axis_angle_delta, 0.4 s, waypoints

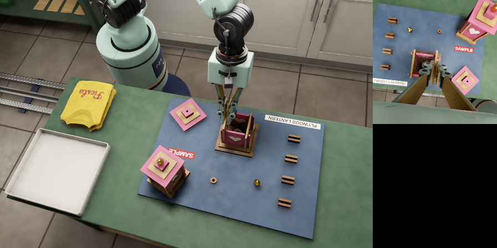R 593 -406 157, 0 -30 -95, -100 -1 0, 5. Camera 734 -916 1103, -25 42 -87, 95 29 -13

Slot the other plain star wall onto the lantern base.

position: 0.0 0.0 -3.2; rotation: 0.93 -0.10 0.35 0.2; gripper: 0.0
